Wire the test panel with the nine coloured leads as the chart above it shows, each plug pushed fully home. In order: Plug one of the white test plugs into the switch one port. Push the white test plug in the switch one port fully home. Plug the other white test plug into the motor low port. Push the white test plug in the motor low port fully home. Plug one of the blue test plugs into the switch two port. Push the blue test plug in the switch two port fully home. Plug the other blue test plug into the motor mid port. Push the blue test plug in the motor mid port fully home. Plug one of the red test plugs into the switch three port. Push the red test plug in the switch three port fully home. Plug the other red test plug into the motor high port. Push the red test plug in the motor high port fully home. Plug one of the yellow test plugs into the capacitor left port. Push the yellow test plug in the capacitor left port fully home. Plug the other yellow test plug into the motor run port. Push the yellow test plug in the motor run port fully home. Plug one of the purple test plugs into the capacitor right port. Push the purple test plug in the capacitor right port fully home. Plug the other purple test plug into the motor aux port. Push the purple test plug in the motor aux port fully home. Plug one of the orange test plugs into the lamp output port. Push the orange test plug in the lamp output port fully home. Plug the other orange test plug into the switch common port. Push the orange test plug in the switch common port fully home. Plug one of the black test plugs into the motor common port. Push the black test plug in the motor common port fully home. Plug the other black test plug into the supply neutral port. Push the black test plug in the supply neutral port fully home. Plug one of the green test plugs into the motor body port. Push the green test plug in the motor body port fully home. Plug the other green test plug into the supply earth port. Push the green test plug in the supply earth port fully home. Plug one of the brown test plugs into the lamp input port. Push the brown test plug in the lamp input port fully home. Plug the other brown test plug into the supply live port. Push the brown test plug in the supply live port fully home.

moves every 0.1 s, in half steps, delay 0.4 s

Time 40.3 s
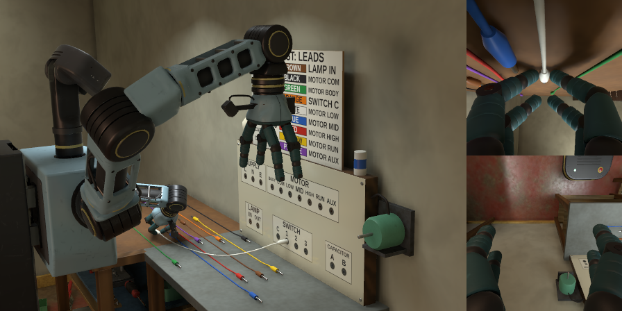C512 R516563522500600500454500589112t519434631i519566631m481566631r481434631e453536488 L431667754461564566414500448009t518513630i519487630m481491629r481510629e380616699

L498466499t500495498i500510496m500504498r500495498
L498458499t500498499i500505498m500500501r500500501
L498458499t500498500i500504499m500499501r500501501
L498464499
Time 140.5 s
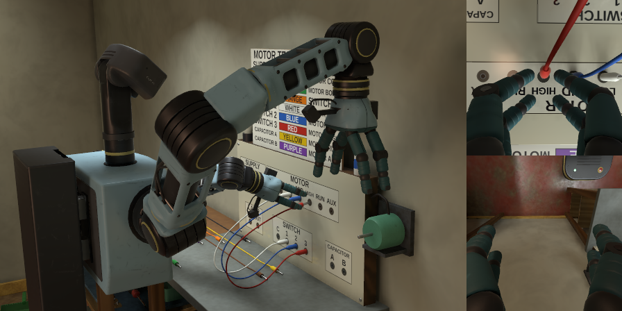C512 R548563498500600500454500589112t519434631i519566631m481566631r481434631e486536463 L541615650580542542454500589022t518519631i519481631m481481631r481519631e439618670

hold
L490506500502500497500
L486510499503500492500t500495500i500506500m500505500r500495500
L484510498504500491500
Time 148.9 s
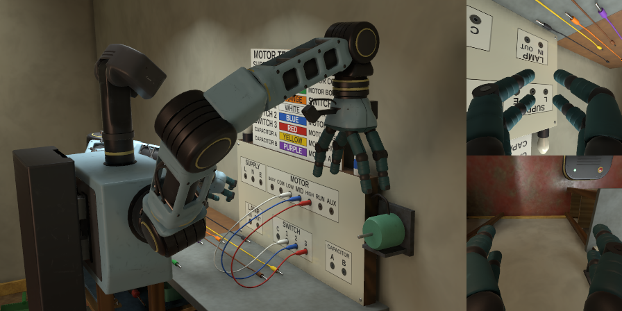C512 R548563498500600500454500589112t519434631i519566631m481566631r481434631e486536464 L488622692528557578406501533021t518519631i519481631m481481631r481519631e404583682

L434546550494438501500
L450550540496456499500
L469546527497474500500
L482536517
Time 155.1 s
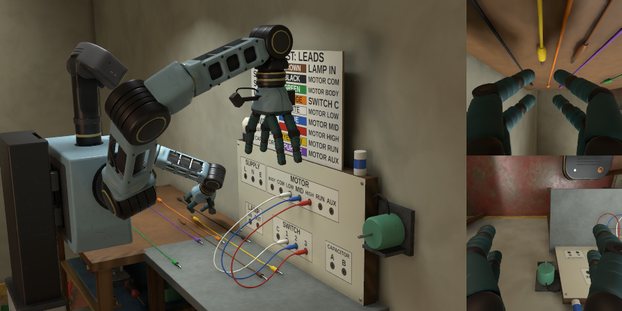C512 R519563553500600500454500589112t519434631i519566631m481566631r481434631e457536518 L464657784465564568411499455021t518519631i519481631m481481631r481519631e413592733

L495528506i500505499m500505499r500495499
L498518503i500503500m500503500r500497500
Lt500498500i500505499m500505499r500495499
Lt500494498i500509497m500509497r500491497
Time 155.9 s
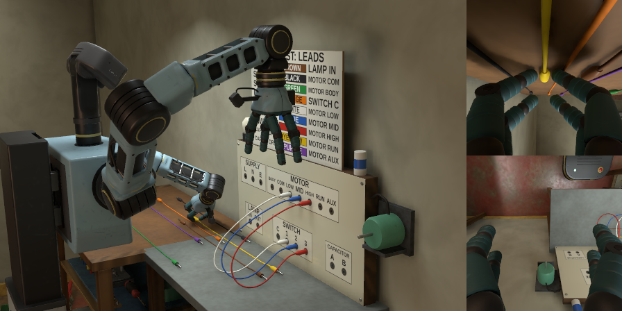C512 R519563553500600500454500589112t519434631i519566631m481566631r481434631e457536518 L463667788465564569411500455015t518516631i519484631m481485631r481515631e416598731

L496498499m500506498r500493498
L496492499i500513495m500507497r500493497
L496480499t500493498
L497466500t500494498i500511496m500505498r500495498
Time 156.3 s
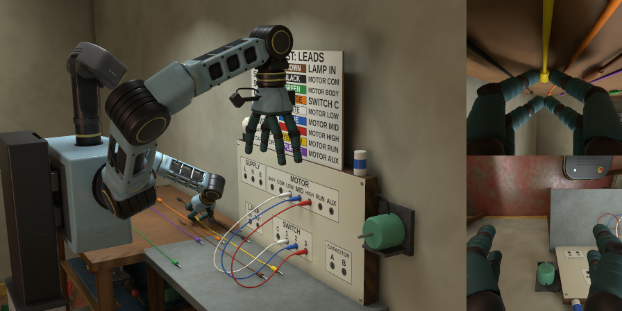C512 R519563553500600500454500589112t519434631i519566631m481566631r481434631e457536518 L463667788466564569411501455008t518512630i519488630m481494628r481506628e416598731

L498458499t500497499i500506498m500501500r500499500
L497456498i500504499m500499500r500501500
L498464499
L497474500e498484503
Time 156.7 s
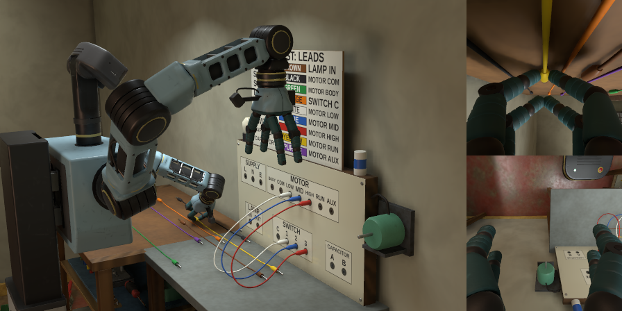C512 R519563553500600500454500589112t519434631i519566631m481566631r481434631e457536519 L463666788465564568411500455007t518512630i519489630m481494628r481506628e415597731

L497484500i500506498m500501500e506490502
hold
hold
hold
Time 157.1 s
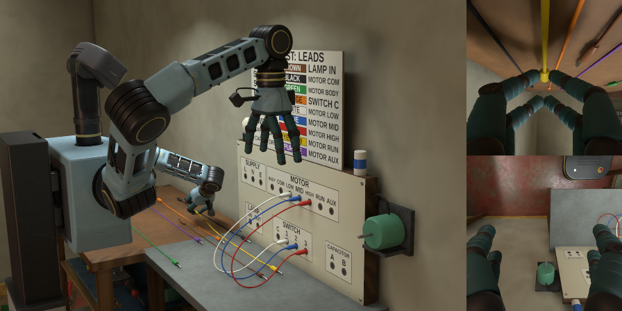C512 R519563553500600500454500589112t519434631i519566631m481566631r481434631e457536518 L463659788466564568411500455008t518512630i519488630m481492629r481507629e413594732

hold
L491490498
L480476497500498500500
L461454495500496500500
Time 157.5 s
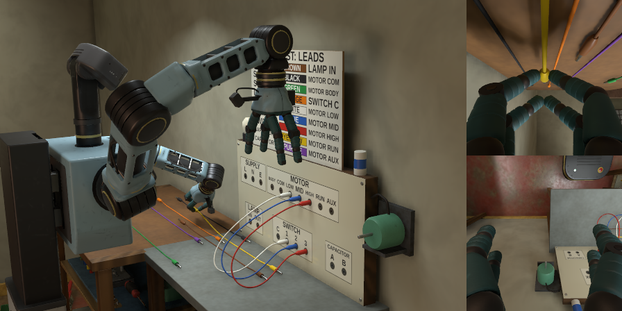C512 R519563553500600500454500589112t519434631i519566631m481566631r481434631e457536519 L463658788465564568411500455008t518512630i519488630m481492629r481507629e413592733

L442438494500494500500
L422430496500492500500i500507497m500502499r500498499
L409432501500492500500t500495499i500509497m500504499r500496499
L396446508500490500500t500494498i500510496m500505498r500495498
L386462514499488502500t500493498i500511496m500506498r500494498
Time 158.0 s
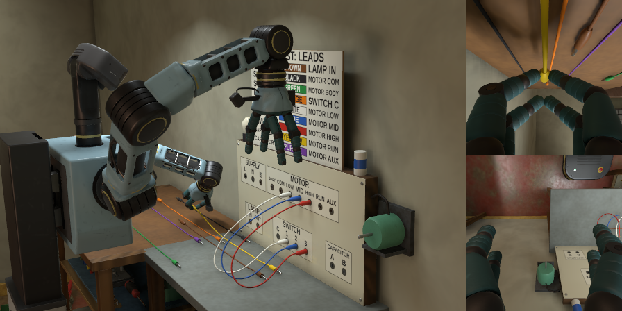C512 R519563553500600500454500589112t519434631i519566631m481566631r481434631e457536519 L460654787465564568411500454008t518512630i519488630m481492629r481507629e410591734

L380476522499488502500t500492497i500512495m500507497r500493497
L381486527500488500500i500513495r500492497
L390504539500488500500t500491496i500514494m500508496
L401522550502488501500t500493497i500512495m500506497r500494497
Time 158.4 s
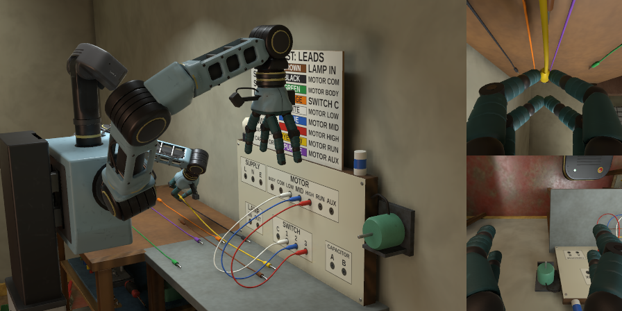C512 R519563553500600500454500589112t519434631i519566631m481566631r481434631e457536519 L447644787463564567413501451007t518512630i519489630m481493629r481507628e395586738

L416542561500490503500t500496499i500507498m500502500r500498500
L427556570502490501500i500506498m500501500r500499500
L432566576500492500500t500495498i500508497m500503499r500497499e505504504
L436568577500492500500t501494498i500510496m500505498r500495498e519508502
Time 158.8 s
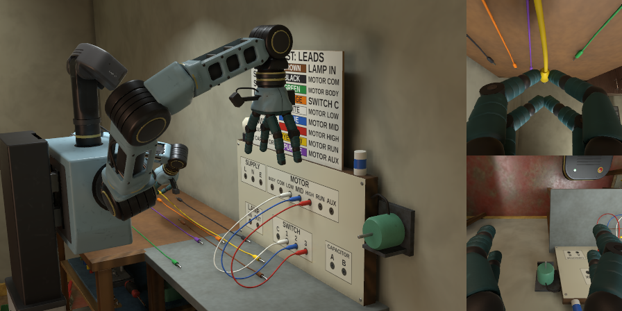C512 R519563553500600500454500589112t519434631i519566631m481566631r481434631e457536519 L427641792459565564416500445006t518512630i519489630m481494629r481506629e378586737

L441566574t501493497i500512495m500506497r500494497
L449564564501496498500t500492497i500513494m500507496r500493496
L460558550501498498500t500491497i500514494m500509496r500491496
L471550535r500492496
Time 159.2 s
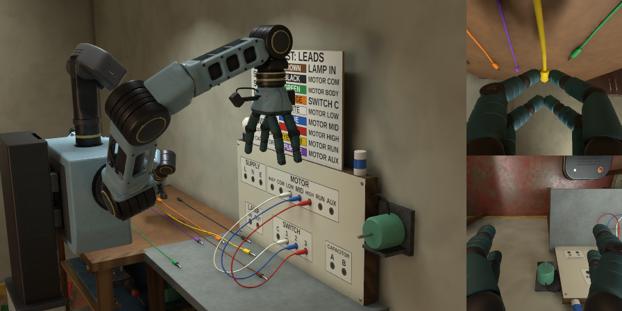C512 R519563553500600500454500589112t519434631i519566631m481566631r481434631e457536519 L414650803454564561420500440007t518512631i519488631m481493629r481507629e375588737

L481536521t500491496i500514494r500491496
L490524510t500493497i500511495m500506497r500494497
Lt500498499i500504499m500502499r500498499
Lt500501500i500499500m500499500r500501500
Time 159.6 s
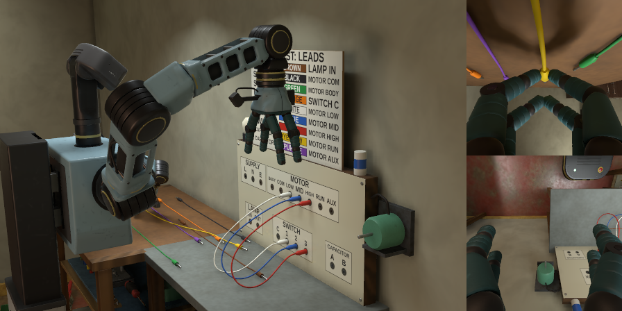C512 R519563553500600500454500589112t519434631i519566631m481566631r481434631e457536519 L405661814452564560422499438006t519511631i519489631m481494629r481506629e380590737

Lt500503500i500497500m500497500r500503500
Lt500505500i500495500m500495500r500505500
Lt500507500i500493500m500492501r500509501
Lt500505500i500495500m500491501r500509501
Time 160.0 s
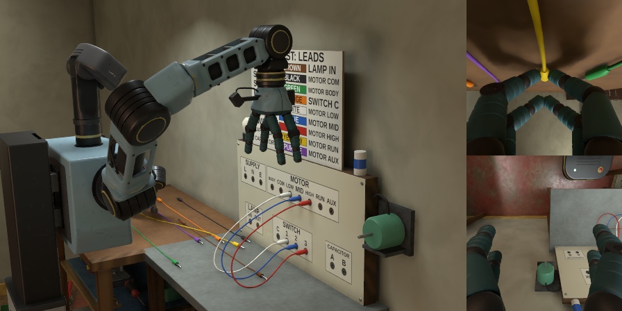C512 R519563553500600500454500589112t519434631i519566631m481566631r481434631e457536519 L403666817452564560422500438007t519512631i519489631m481494629r481506629e382592737

Lt500502500m500493501r500507501
Lr500504501
Lm500498501r500503501
hold
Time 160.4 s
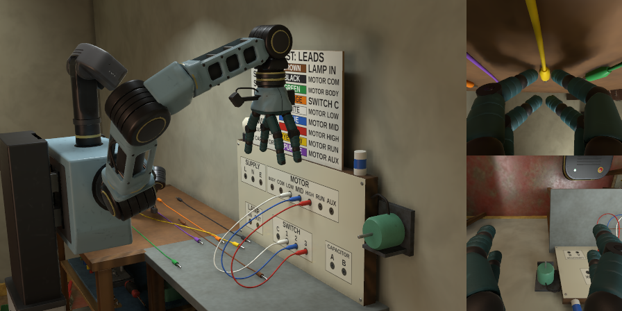C512 R519563553500600500454500589112t519434631i519566631m481566631r481434631e457536519 L403666817452564560422500438017t519517631i519484631m481489629r481511629e382592737

hold
L500492497m500499500
L500482497
L501464496
L504448491500502500500
L511436476500512500500
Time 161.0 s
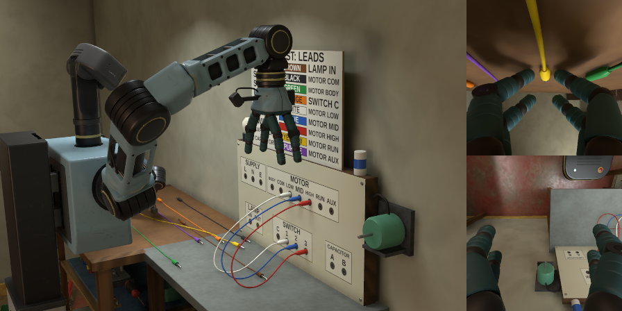C512 R519563553500600500454500589112t519434631i519566631m481566631r481434631e457536519 L403666817452564560422500438022t519519631i519481631m481482631r481519631e382592737

L522434459500526500500
L534444435500546500500
L546458417500562500500
L552468402500576500500
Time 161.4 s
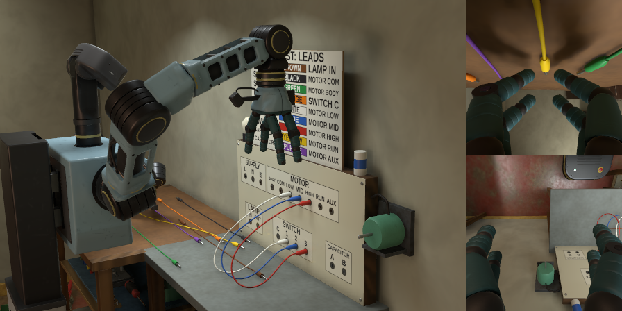C512 R519563553500600500454500589112t519434631i519566631m481566631r481434631e457536519 L403662817453564560421500438022t519519631i519481631m481481631r481519631e379591737

L558474394500582500500
L561476390501586498500e403506446
L562476389501588498500
L560478388501588498500
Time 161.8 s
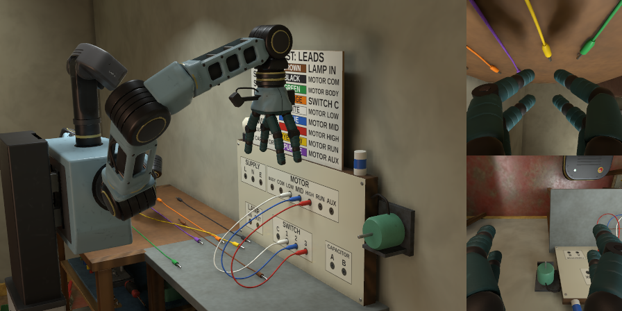C512 R519563553500600500454500589112t519434631i519566631m481566631r481434631e457536519 L409652808467565569410500457022t519519631i519481631m481481631r481519631e366588734

L560478388500588500500
L560478388500588500500e438496446
L560478388500590500500e446490449
L560478388500590497500e456482456
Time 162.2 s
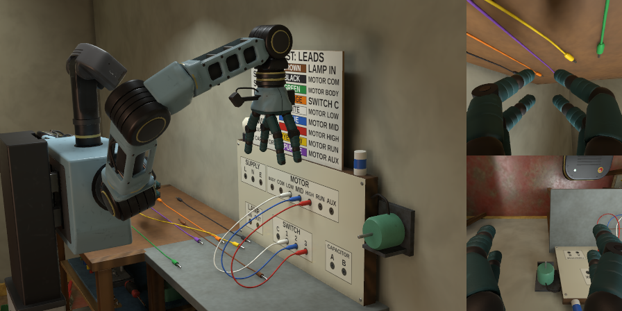C512 R519563553500600500454500589112t519434631i519566631m481566631r481434631e457536519 L419648791502564576400500503022t519519631i519481631m481481631r481519631e349588726

Re498500499 L559478389500590497500e470470467
L560478388500590497500e483458479
L559478389498590499500e498444496
L558478388498590499500e517434511
